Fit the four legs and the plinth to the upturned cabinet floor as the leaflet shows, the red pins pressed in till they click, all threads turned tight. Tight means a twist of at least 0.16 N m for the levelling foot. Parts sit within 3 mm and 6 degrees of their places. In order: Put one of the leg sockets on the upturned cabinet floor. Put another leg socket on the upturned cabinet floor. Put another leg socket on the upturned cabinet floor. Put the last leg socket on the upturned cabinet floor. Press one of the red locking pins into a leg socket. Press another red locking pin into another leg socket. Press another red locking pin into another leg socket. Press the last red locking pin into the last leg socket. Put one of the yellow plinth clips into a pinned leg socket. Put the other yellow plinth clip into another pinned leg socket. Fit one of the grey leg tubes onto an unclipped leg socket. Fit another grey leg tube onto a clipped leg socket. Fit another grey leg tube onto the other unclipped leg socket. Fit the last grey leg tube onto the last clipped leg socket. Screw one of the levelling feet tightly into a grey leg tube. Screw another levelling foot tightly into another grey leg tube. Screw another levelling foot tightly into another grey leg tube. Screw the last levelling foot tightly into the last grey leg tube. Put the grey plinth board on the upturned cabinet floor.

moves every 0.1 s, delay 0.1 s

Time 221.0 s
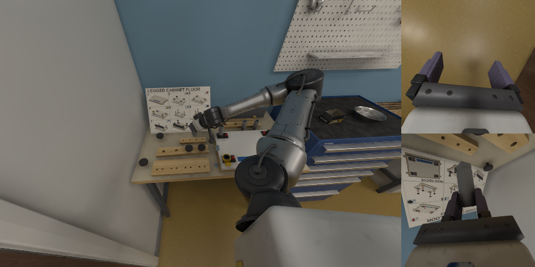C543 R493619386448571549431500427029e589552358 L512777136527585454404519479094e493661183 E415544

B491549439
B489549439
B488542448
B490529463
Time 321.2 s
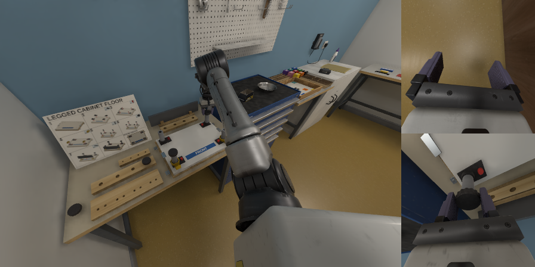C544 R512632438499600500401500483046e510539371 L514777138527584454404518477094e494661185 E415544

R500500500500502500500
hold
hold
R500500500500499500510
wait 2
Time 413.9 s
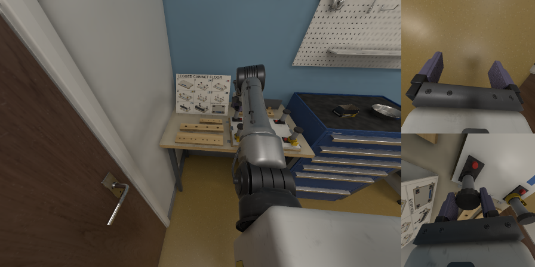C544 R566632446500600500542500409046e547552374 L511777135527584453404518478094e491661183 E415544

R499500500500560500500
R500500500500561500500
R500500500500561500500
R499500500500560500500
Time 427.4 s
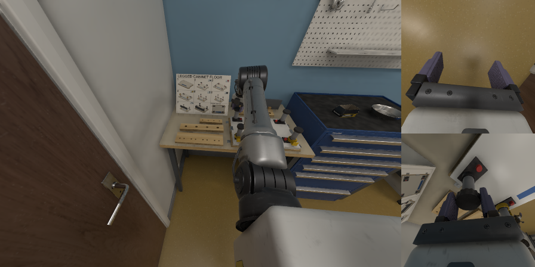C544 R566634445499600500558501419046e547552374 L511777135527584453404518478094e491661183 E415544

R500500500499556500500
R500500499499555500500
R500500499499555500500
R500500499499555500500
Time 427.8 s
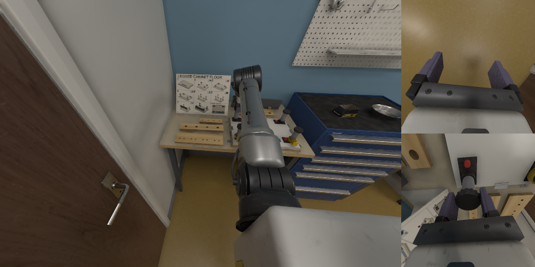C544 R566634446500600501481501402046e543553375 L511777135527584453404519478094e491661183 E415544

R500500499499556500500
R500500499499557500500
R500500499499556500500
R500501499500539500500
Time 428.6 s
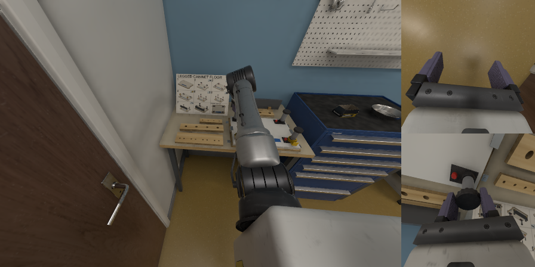C544 R566634445500600500406500466046e540555375 L511777135527584454404519478094e491661183 E415544

hold
hold
hold
hold
hold
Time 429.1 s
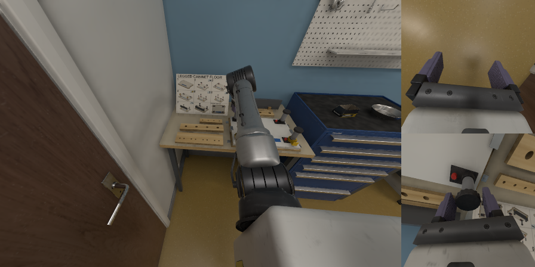C544 R566634445500600500406500467057e540555375 L511777135527584453404518478094e491661183 E415544

R500498501
R499493499
R499486496
R497478484
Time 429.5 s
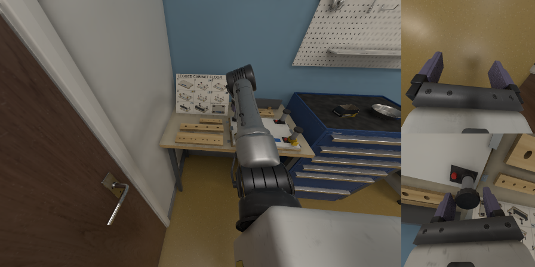C544 R566632445500600500406500467057e539554375 L511777135527584453404518478094e491661183 E415544

R495473471e482455486
R491474458
R490480451
R492487458
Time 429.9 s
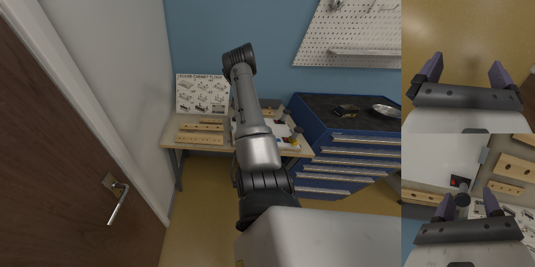C544 R563622431500600501406500467057e533537370 L511777135527584454404518478094e491661183 E415544

R495492471
R497496485
hold
hold
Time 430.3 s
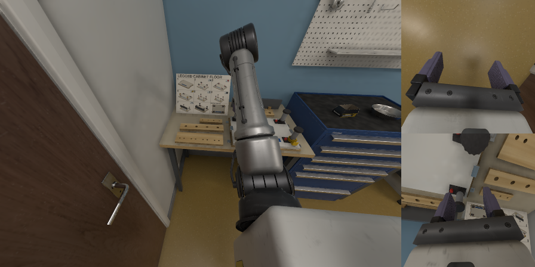C544 R561619421500600500406500467057e529524363 L511777135527584453404518478094e491661183 E415544

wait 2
B500496497
B500486489
B501474480
B501462472
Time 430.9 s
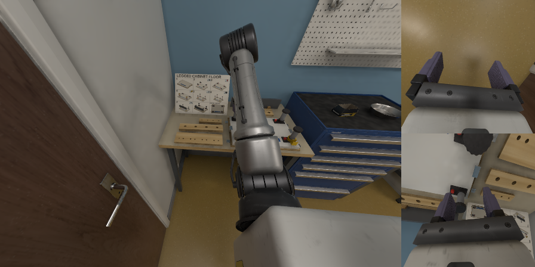C544 R562619421500600500405500468057e530524365 L511777135526584453404518479094e491661185 E415544

B501452464
B503444458
B505439454
B507435452
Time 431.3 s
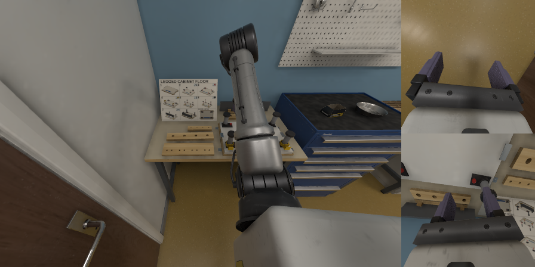C544 R566618428500600500405500469057e535524375 L512776144526584453404519480094e491660196 E415544

R500499501 B510434450
B512436451
B513440453
B514446458
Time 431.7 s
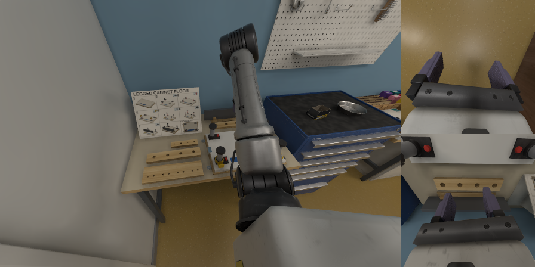C544 R566620429500600500405500469057e535526375 L512779145526585453404518480094e491662197 E415544

B514454464
B512463471
B509474478
B506485487
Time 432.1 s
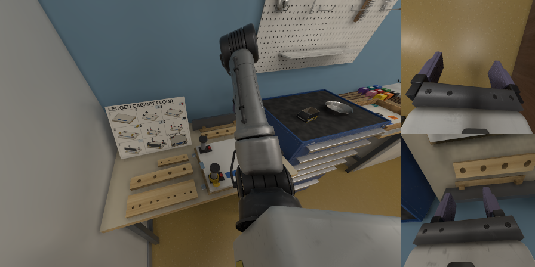C544 R563618420500600500405500469057e529525362 L507777136526585453404518480094e488661183 E415544

hold
hold
hold
hold
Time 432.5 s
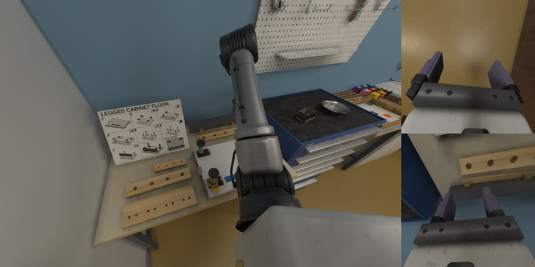C543 R560619417500600500406500466057e529525359 L513778131527584454404518478094e492662179 E415544

hold
hold
hold
hold
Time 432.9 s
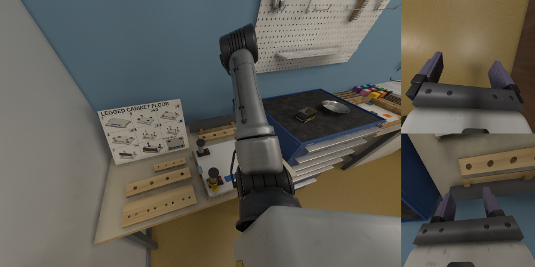C543 R561619418500600500406500466057e529525360 L513778132527584454404518478094e492662180 E415544

hold
hold
R495502502500494500500
R490505504500485500500
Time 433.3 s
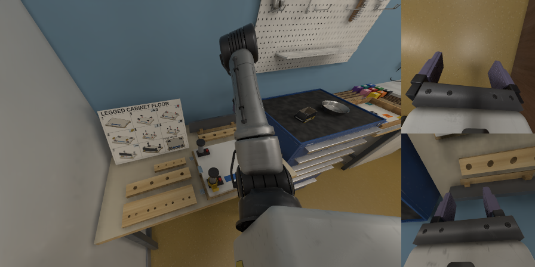C543 R560619418500600500406500466057e529525360 L513778132527584454404518478094e492662180 E415544

R481509507500474500500
R474512510500464500500
R469514511500457500500
R468515512500455500500
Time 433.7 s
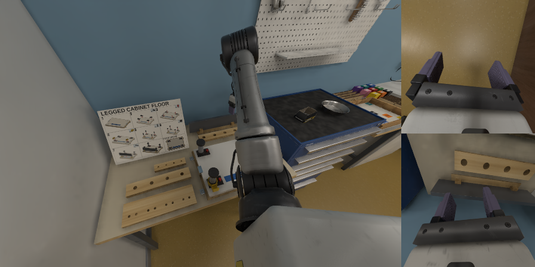C543 R553623421500600500424500436057e529526361 L513778132527584454404519478094e492662180 E415544

R467515512500455500500
R467515512500455500500
R468514512500456501500
R471513511500459501500
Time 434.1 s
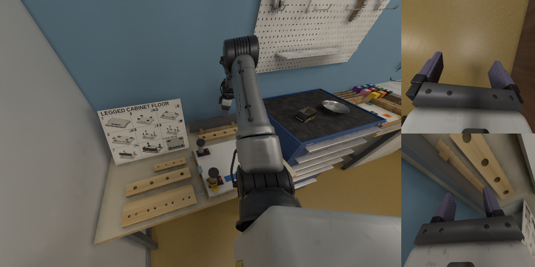C543 R538630427500600500488500401057e531533364 L513778132527584454404518478094e492662180 E415544

R478510509500469500500
R486506506501481500500
R493503502500491500500
hold
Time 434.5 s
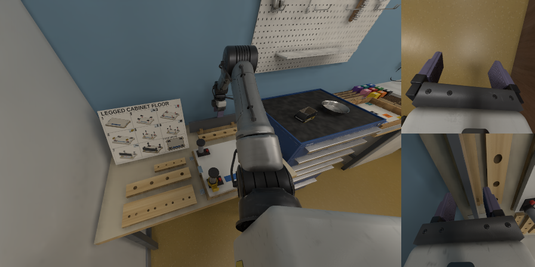C543 R530633430500600500527500404057e532536366 L513778132527584454404518478094e492662180 E415544

hold
R501500500
R501500500501500500479
R500502500
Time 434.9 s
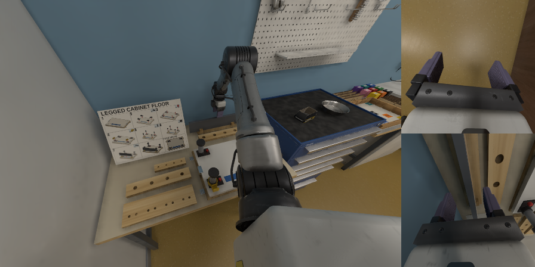C543 R529634430500600500529500404057e532536366 L513778132527584454404518478094e492662180 E415544

R500504500500500500500
R501508499
R502510499
R502510499
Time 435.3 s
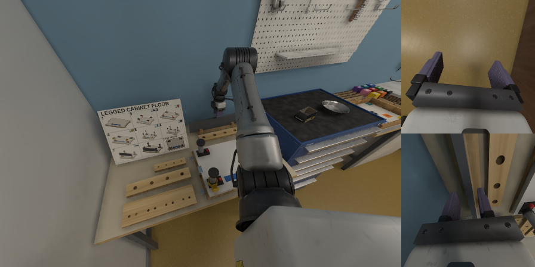C543 R530636430500600500529500404036e532538367 L513778132527584454404518478094e492662180 E415544

R501508499
R501506500
R500507500
R500511500
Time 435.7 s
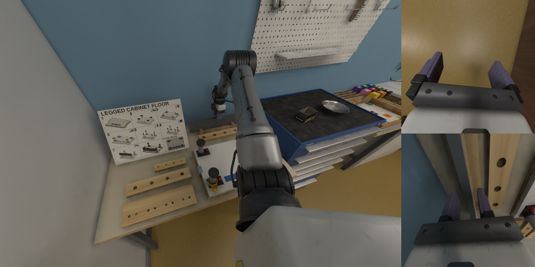C543 R530639429500600500529500404036e532540367 L513778132527584454404518478094e492662180 E415544

R500517500
R500520500
R500519500
R500514500
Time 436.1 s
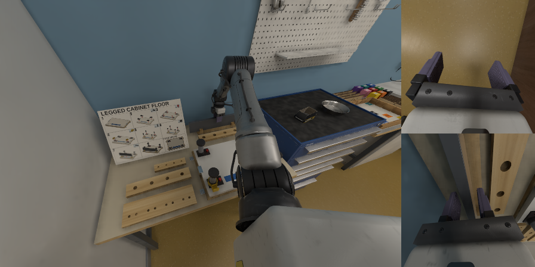C543 R530646429500600500529500404036e532544369 L513778132527584454404518478094e492662180 E415544

R500509500
hold
hold
hold
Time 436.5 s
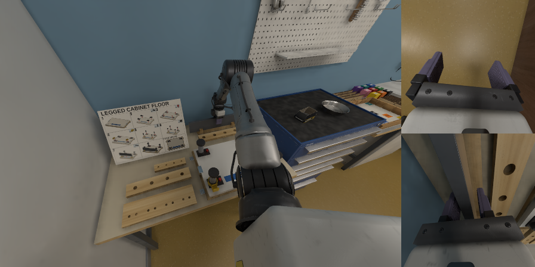C543 R530650429500600500529500404036e533547370 L513778132527584454404518478094e492662180 E415544

R500500500
R500500500500501501464
hold
R500500500500500500500
hold
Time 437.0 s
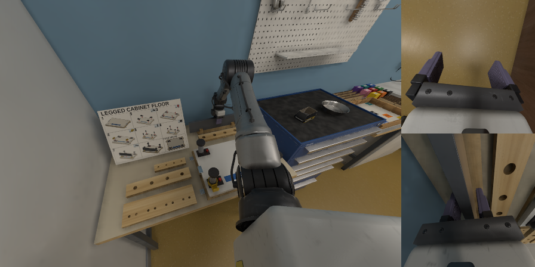C543 R530650429500600500528500404028e533547370 L513778132527584454404518478094e492662180 E415544

hold
hold
R500499500
R500493500
R500485500
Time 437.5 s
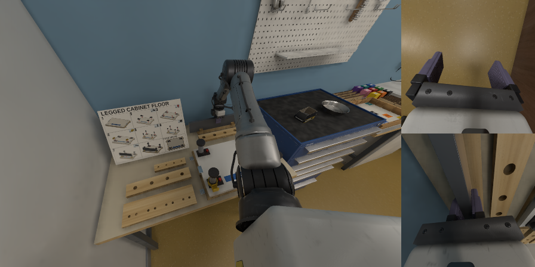C543 R530650429500600500529500404016e533547370 L513778132527584454404518478094e492662180 E415544

R500470501
R500457501
R498449497500499500500
R496450489500498500500
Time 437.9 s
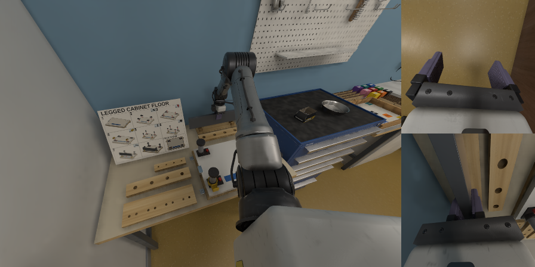C543 R530639429500600500529500404016e532539367 L513778132527584454404518478094e492662180 E415544

R490460473500497500500
R485470459500496500500
R480480447500494500500
R478487442499493500500
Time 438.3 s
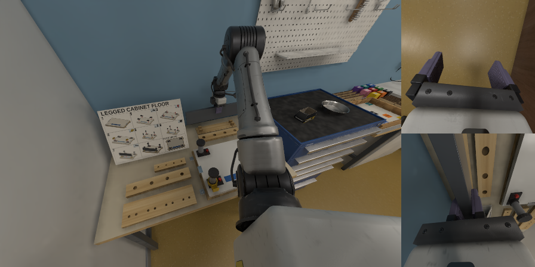C543 R526622419500600501533501406016e530521357 L513778132527584454404519478094e492662180 E415544

R477491439499493500500
R478492440499493500500
R481493448500494500500
R484494457499495500500e507482481
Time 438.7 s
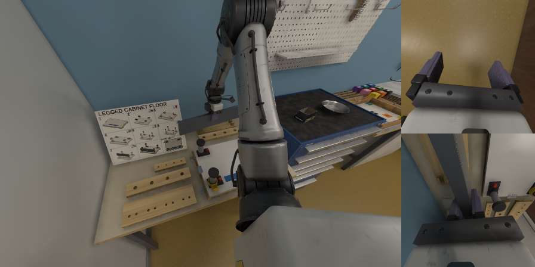C543 R517617394500600501542501409016e525506344 L513778132527584454404518478094e492662180 E415544

R486494461499496500500e532488489
R485493459499495500500e548493494
R483492455500495501500e549497495
R484493460500496501500e537500497
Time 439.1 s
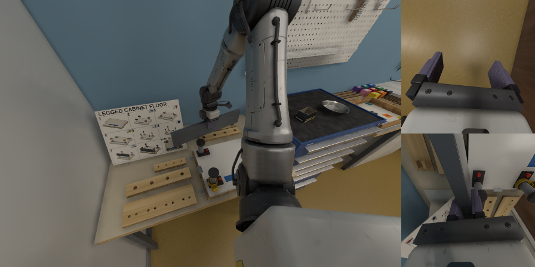C543 R510615375501600500548500413016e534500338 L513778132527584454404519478094e492662180 E415544

R489495472500497501500e523501499
R494497485e512502500
Re505502501
hold
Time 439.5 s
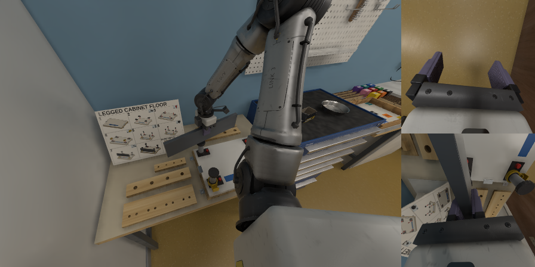C543 R505613362500600501552501415016e545500337 L513778132527584454404518478094e492662180 E415544

hold
hold
B498504496
B494515487
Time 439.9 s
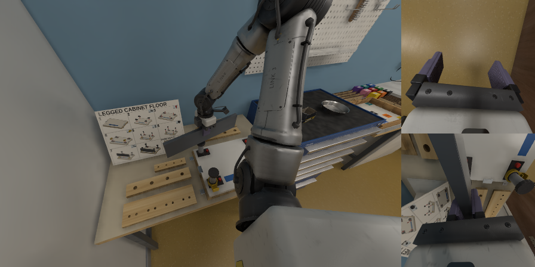C543 R506613362500600501552501415016e546500336 L512778132527584454404518478094e492662179 E415544

B489529474
B483541462
B477549454
B473553450
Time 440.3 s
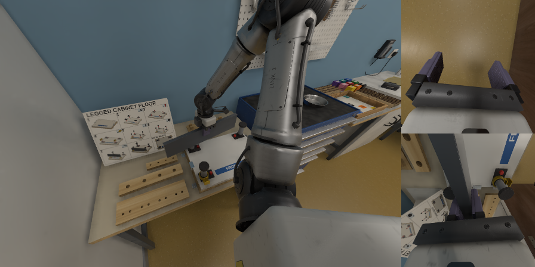C543 R509610365500600500551501414016e546498342 L511775134526584453404518480094e492659185 E415544

B472552450
B473547454
B476537462
B482526472
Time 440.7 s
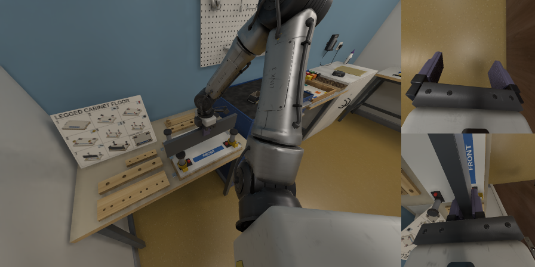C543 R504612368500600500552500415016e541499345 L511776137527584453404519478094e490661187 E415544

B490513485
hold
hold
hold
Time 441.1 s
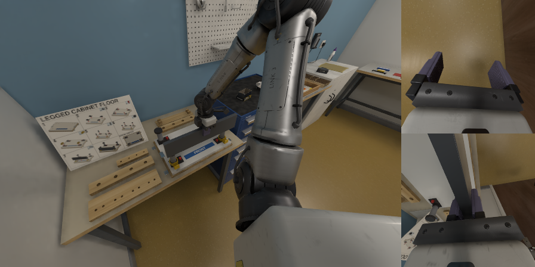C544 R505612369500600501553501415016e545499344 L515776139527584454404519477094e493660186 E415544

hold
hold
hold
hold
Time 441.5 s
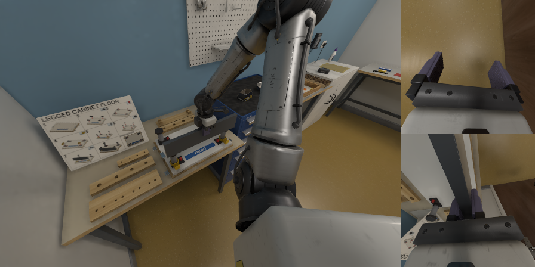C544 R509612365500600500553500415016e549499339 L518777134527584454404519478094e496661182 E415544

hold
hold
R500500500
R500506500e500505506
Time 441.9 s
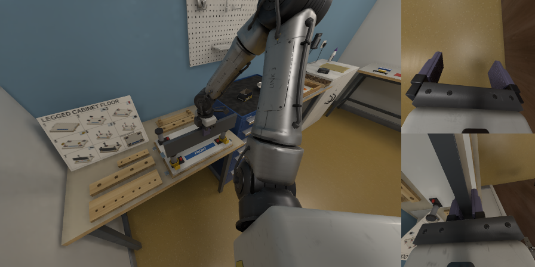C544 R509612365500600500553501415016e549499339 L517777134527584454404518478094e497661182 E415544

R500515500e500512514
R500528499e496520523
R499537499500499500500e483522526
R499532499e477518520
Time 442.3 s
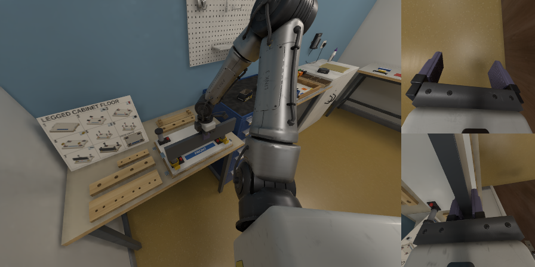C544 R509624365500600500553500415016e546506348 L518777134527584454404519478094e497661182 E415544

R499521499
R500509500500500500500
hold
hold
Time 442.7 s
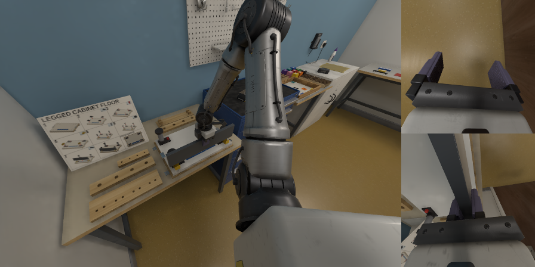C544 R509630365500600500553500415016e541509351 L517777134527584454404518478094e497661182 E415544

hold
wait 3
R499498501
hold
hold
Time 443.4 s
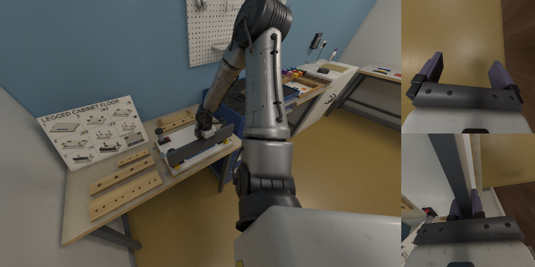C544 R509630365500600500553500415016e541509351 L517777134527584454404518478094e497661182 E415544

hold
R500500500
hold
R500502500
R500503500
R500504501
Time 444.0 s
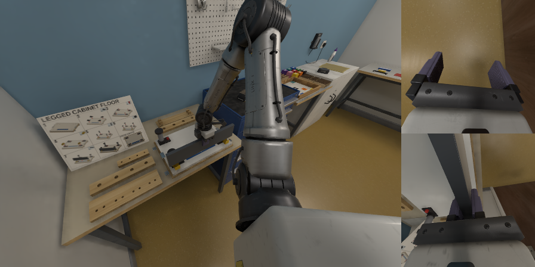C544 R509631365500600500553500415016e539510352 L517777134527584454404518478094e497661182 E415544

R500504501
R500505500
R500504500499500500500
R500503500
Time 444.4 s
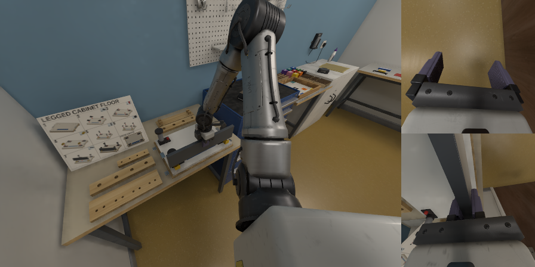C544 R509633365500600500553500415016e538511353 L517777134527584454404518478094e497661182 E415544

R500502501
R501503501
R500504500
R500504500
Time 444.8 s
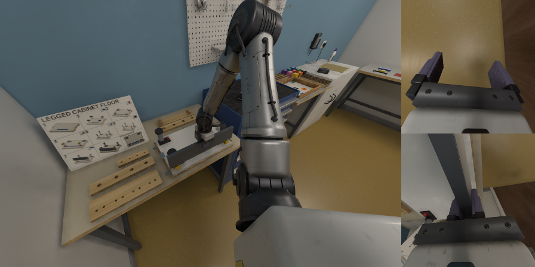C544 R509634365500600499553500415016e537512354 L517777134527584454404518478094e497661182 E415544

R500504500
R500505500
R500505500
R500504500
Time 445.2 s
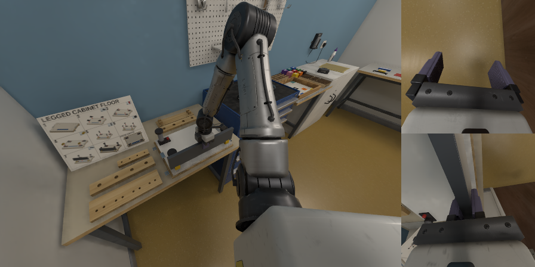C544 R509637365500600500553500415016e534513355 L517777134527584454404518478094e497661182 E415544

R500504500
R500504500
R500505500
R500505500
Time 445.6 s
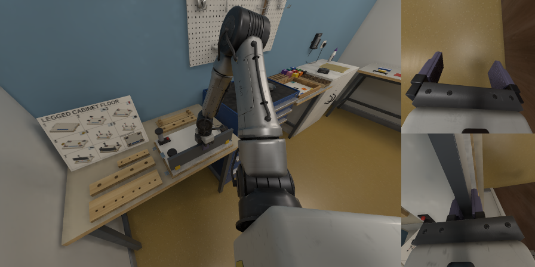C544 R509639365500600500553500415016e532515356 L517777134527584454404518478094e497661182 E415544

R500504500
R500504500
R500504500
R500499500
